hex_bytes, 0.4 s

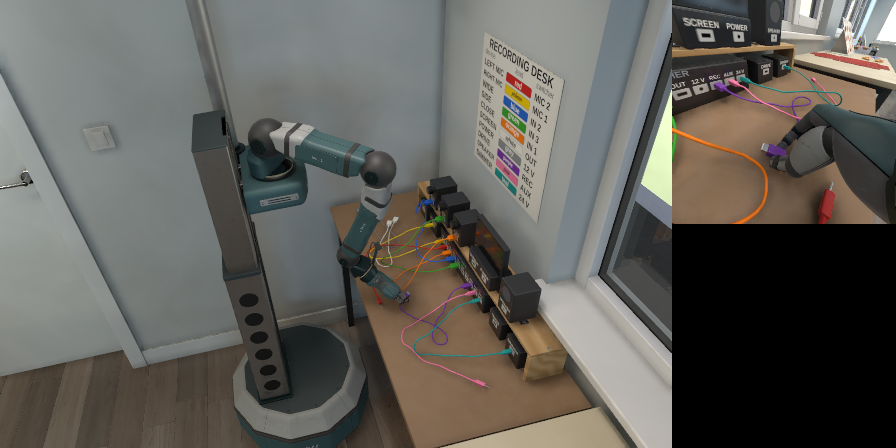R 113 1204 1170, 50 83 26, 47 0 -88, 3, tips 15 34 125, 15 62 126, 7 44 66. Base. Camera 1219, -5 60 80, 100 9 0

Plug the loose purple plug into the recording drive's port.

7EE8148007469D98F5FFF800800800800800800800800800800800800
